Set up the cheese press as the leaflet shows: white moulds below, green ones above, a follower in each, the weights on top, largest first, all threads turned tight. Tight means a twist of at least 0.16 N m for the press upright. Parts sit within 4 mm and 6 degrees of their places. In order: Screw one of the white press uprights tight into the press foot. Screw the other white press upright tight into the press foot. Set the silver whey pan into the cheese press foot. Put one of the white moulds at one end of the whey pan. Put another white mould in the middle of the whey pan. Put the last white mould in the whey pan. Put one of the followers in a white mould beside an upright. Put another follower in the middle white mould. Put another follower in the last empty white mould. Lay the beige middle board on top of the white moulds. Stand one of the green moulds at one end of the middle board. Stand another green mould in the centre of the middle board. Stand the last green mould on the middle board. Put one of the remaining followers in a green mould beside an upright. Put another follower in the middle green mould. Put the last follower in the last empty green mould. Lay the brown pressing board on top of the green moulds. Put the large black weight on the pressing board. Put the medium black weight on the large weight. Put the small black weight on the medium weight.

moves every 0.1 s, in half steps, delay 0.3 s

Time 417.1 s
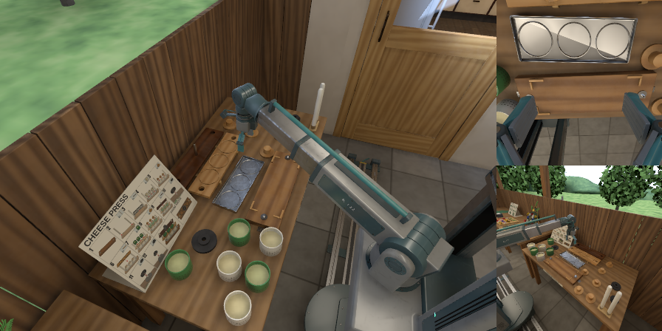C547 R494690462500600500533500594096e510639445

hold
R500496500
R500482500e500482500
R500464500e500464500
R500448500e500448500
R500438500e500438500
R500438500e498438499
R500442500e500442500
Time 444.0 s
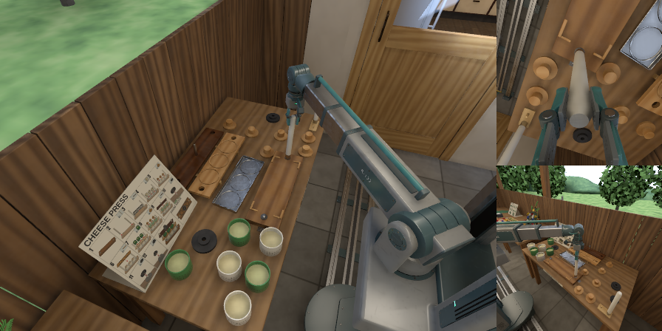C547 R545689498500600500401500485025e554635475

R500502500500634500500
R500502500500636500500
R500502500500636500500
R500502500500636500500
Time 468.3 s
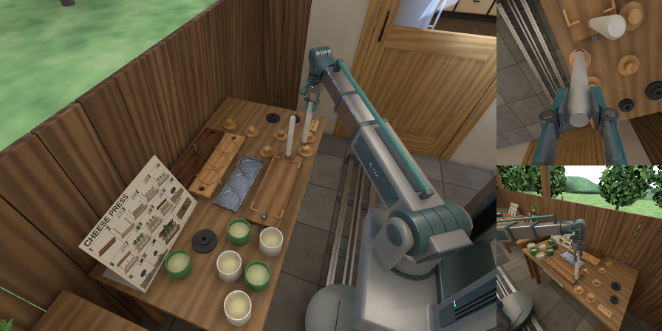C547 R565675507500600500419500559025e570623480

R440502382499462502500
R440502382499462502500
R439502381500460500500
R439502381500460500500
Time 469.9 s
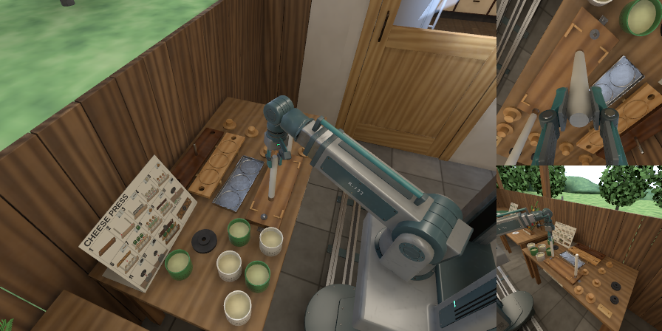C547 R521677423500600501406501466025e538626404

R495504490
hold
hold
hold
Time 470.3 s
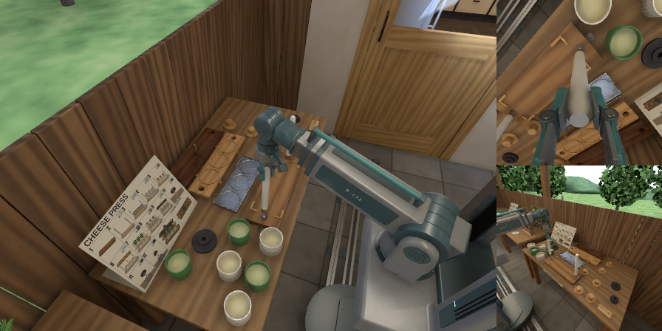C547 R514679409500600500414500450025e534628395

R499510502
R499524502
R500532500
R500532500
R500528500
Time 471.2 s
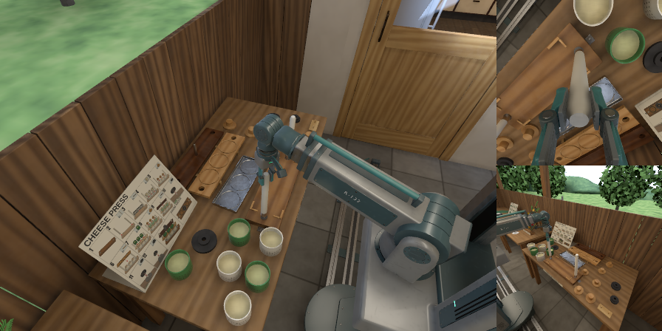C547 R514686409500600500414500449026e534633395

hold
R500518500
hold
hold
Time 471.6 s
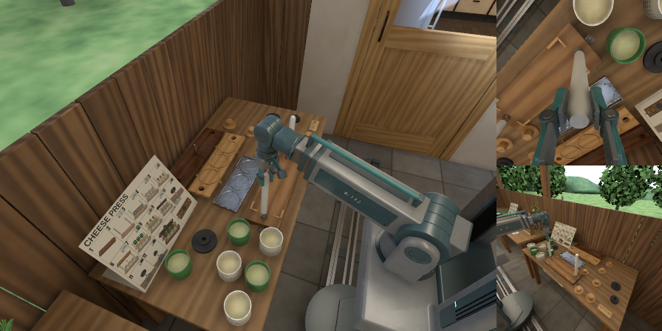C547 R514686409500600500414500449026e534633395

R502510501
R502504501
R502500501
R502494501
hold
R502494501501500498500
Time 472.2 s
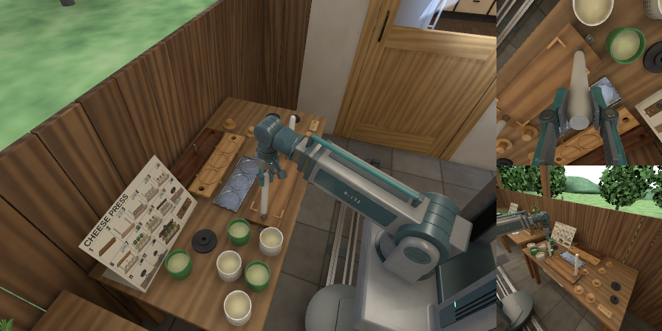C547 R514687409499600500414499449025e534634395

hold
R500498500
hold
hold
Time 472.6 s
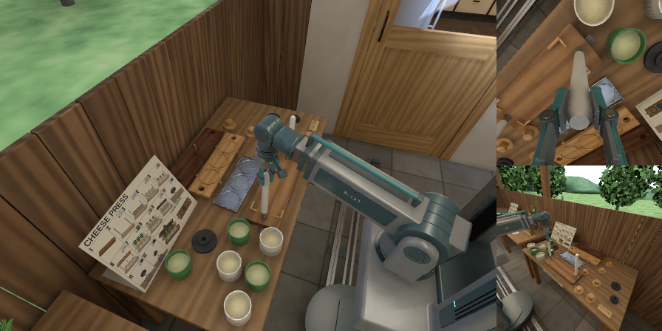C547 R514686409500600500414500449025e534633395

R498500499
hold
R498502499
R498504499
R498508499
R498512499
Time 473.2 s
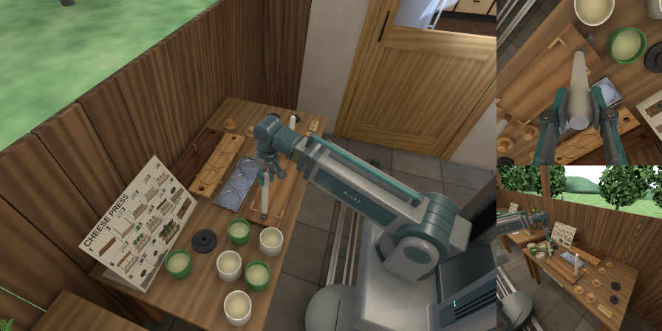C547 R514686409500600500414500449025e533633395

R501514498
R501512498
R500508500
hold
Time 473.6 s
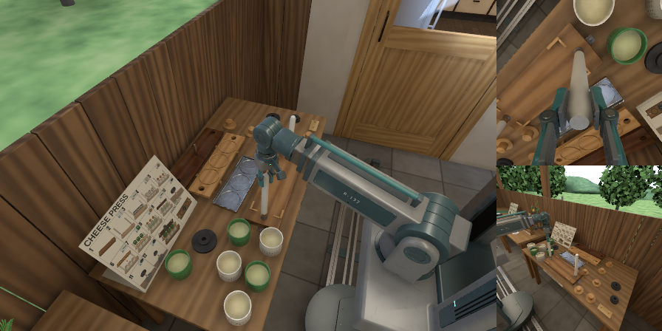C547 R513688409501600500414501449025e533634394

hold
R498502499500546500500
R498502499500590500500
R498502499500622500500
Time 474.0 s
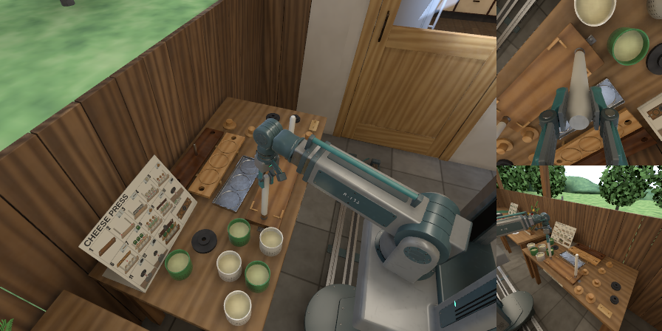C547 R514689409501600500414501449025e533635394

R498502499500630500500
R498502499500632500500
R498502499500632500500
R498502499500632500500
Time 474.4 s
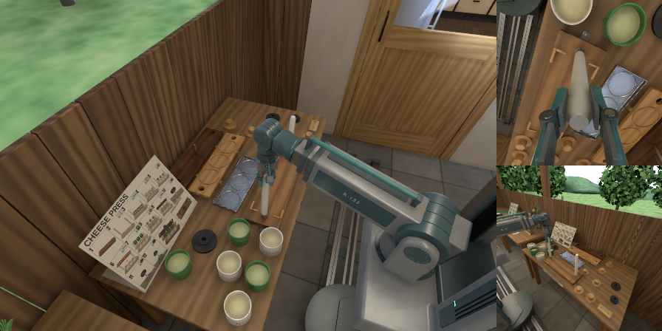C547 R514689409501600500401501489025e533635394

R498502499500632500500
R498502499501632498500
R498502499501632498500
R498502499501632498500
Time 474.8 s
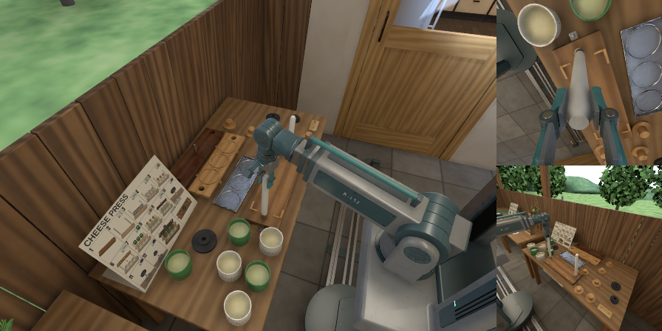C547 R514689409500600500430501571025e533635395

R498502499502632501500
R498502499502632501500
R498502499502632501500
R498502499500632500500
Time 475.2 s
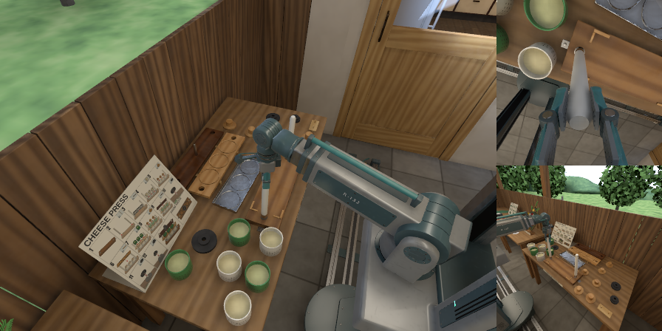C547 R514689409501600500493500600025e533636395

R500502497500632500500
R500502497501632498500
R500502497501632498500
R500502497501632498500
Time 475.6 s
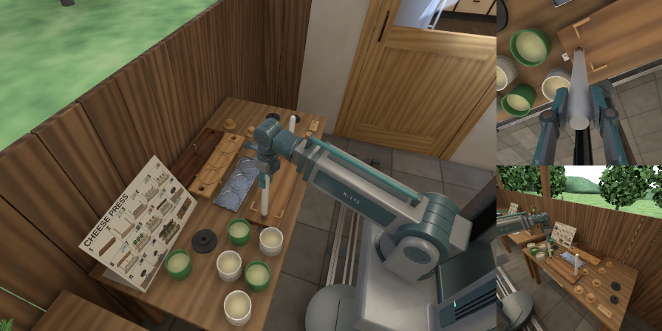C547 R514689409500600500574500567025e533636395

R500502497500632500500
R498502499500632500500
R497502497500632500500
R497502497500632500500
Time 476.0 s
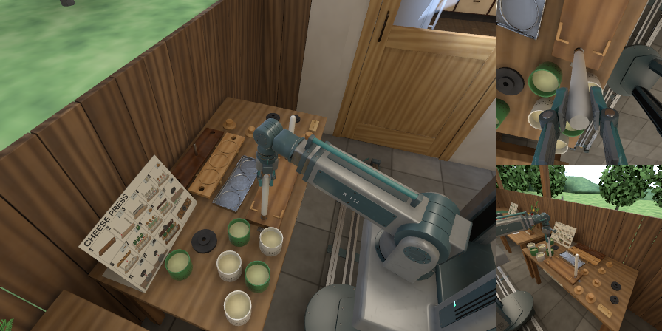C547 R514689409500600500600500493025e534636394

R497502497500632500500
R497502497500632500500
R497502497500632500500
R497502497500632500500
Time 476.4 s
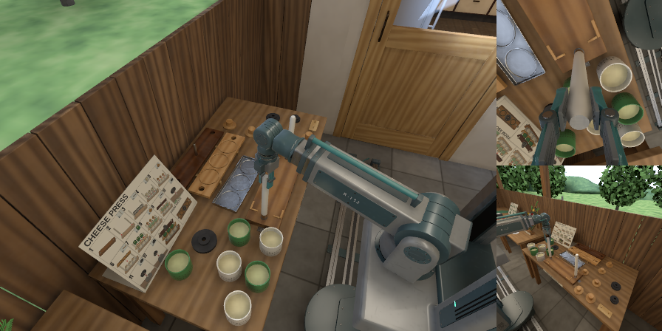C547 R514689409501600500571500430025e533636394

R497502497500626500500
R498502499502588501500
hold
R498502499500514500500
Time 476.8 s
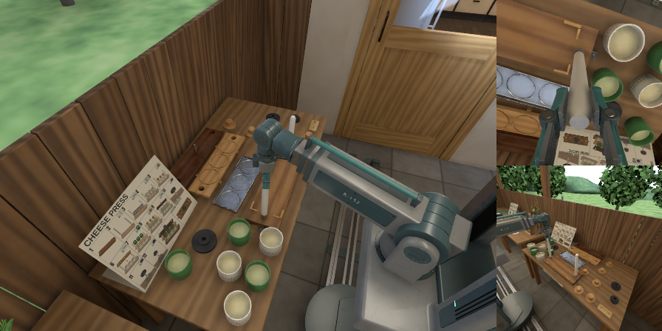C547 R514689409501600500489500401025e533636395

hold
hold
R500498500
hold
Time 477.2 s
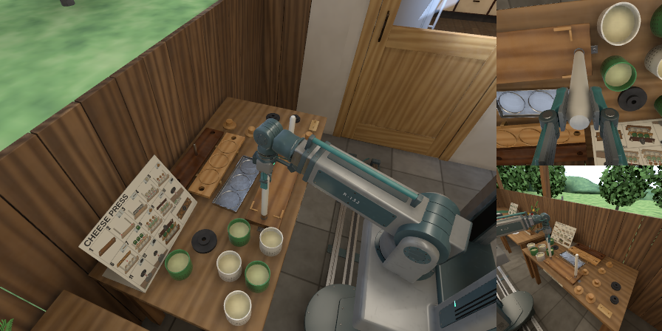C547 R514689409500600500461500408025e534636395

hold
hold
R500500500500500500510
hold
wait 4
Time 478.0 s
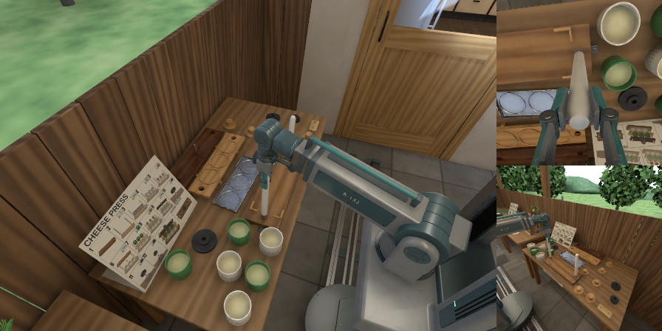C547 R514689409500600500461500408027e534636395

hold
R498502499
R497502500502496501500
R497502500502462501500
R500502500500418500500
R500502500500384500500
R500500500500368500500
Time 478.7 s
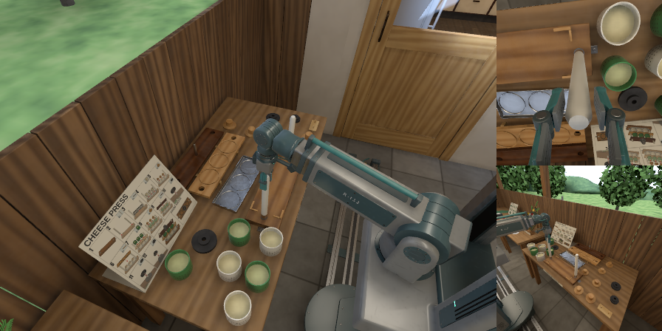C547 R514690409500600500461500408036e534636395

R500500500500364500500
R500500500500364500500
R500500500500366500500
R500500500500366500500
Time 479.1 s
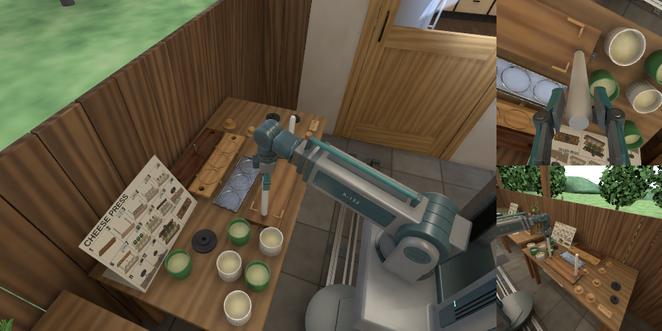C547 R513690409500600500520500402036e534636394

R500500500500364500500
R500500500500364500500
R500500500500364500500
R500500500500364500500
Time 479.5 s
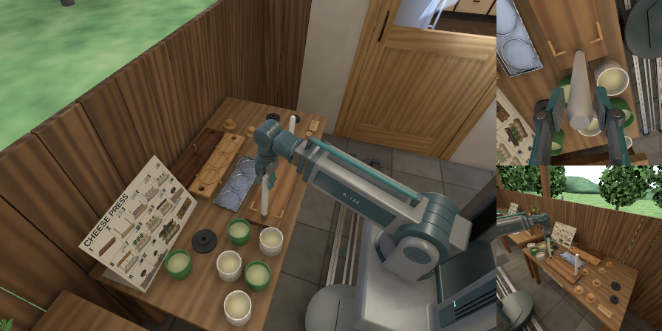C547 R513690409500600500586500449036e534636394

R500500500500364500500
R500500500500364500500
R500500500501364498500
R500500500501364498500
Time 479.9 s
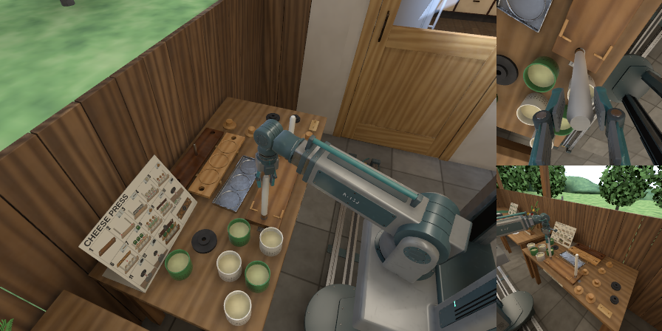C547 R513690409500600500598500520036e534636394

R500500500501364498500
R500500500500366500500
R500500500500366500500
R500500500500364500500
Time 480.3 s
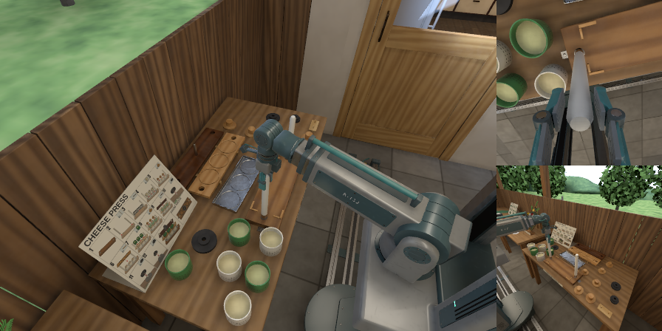C547 R513690409500600500542500591036e534636394

R500500500500364500500
R500500500500364500500
R500500500500364500500
R500500500500364500500
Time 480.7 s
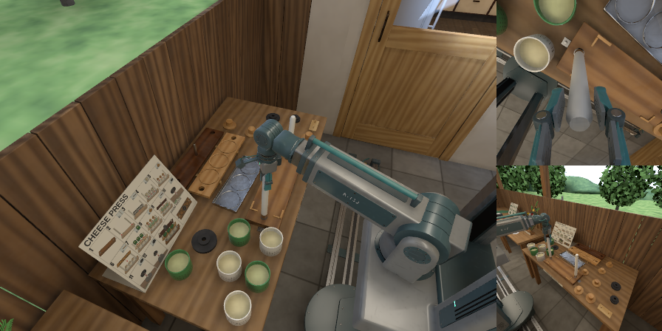C547 R513690409500600500461500592036e534636394

R500500500500364500500
R500500500500366500500
R500500500500366500500
R500500500500368500500
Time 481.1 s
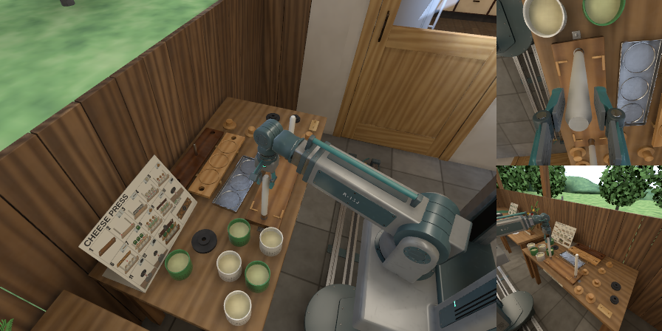C547 R513690409500600500409500542036e534636394

R500500500500402500500
R500500500500446500500
hold
R500500500500496500465
